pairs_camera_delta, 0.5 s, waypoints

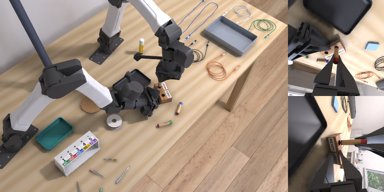R 51 -11 1427, 80 -1 59, 45 -64 -62, 23. L 68 -70 1400, 8 65 76, 40 -72 57, 13. Camera 1159, 7 -59 -80

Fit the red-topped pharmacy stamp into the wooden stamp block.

R: position x=+0 y=+0 z=+0 grip=-1 | L: position x=+1 y=+3 z=+2 rotation rx=+0.4 ry=-0.3 rz=+0.3 grip=-10
